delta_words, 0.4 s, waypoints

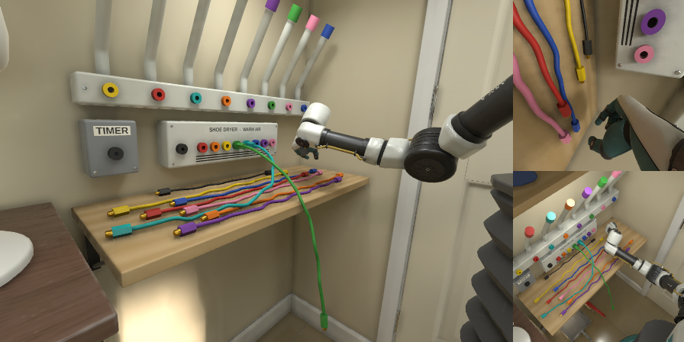R 210 131 921, 58 61 54, -73 10 68, 12, tips 15 28 124, 15 66 126, 6 43 74, -10 40 66, -21 39 59. Base. Camera 979, 1 20 98, 100 -3 0

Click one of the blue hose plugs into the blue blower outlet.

R right 8 down 56 away 19 tipaway 2 cw 5 tipright 1 open 1t500500500i500500500m500500500r500500500l500500500 B500500500
